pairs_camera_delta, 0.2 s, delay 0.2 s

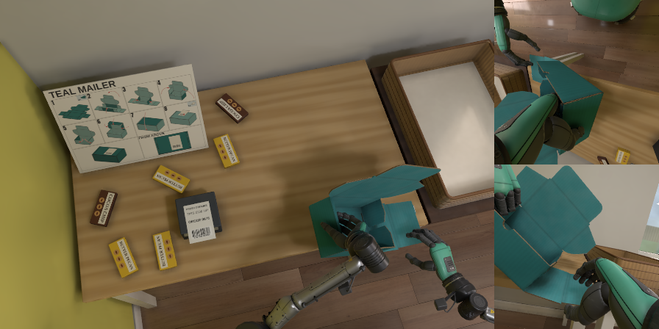R 480 240 1286, -52 -16 84, 3 -98 -17, 49, tips 15 15 124, 21 79 125, 4 79 125, -13 80 122, -27 82 109. L 211 163 1161, -61 -38 69, -65 -26 -71, 3, tips 16 -39 123, 19 -58 125, 5 -56 124, -12 -52 120, -27 -55 109. Base. Camera 2121, 0 -37 -93

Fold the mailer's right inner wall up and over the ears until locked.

R: position x=+23 y=+39 z=+16 rotation rx=+25.8 ry=+9.6 rz=+4.8 grip=+1 thumb thumb_x=+0 thumb_y=-1 thumb_z=+0 index index_x=+0 index_y=+0 index_z=+0 middle middle_x=+0 middle_y=-1 middle_z=+0 ring ring_x=+0 ring_y=+0 ring_z=+0 little little_x=+0 little_y=+0 little_z=+0 | L: position x=+0 y=+0 z=+0 rotation rx=+0.0 ry=-0.3 rz=+0.0 grip=-3 thumb thumb_x=+2 thumb_y=-35 thumb_z=-20 index index_x=+1 index_y=+23 index_z=-11 middle middle_x=+0 middle_y=+7 middle_z=-4 ring ring_x=+0 ring_y=+1 ring_z=+0 | base forward=+0 left=+0 turn_left=+0.0
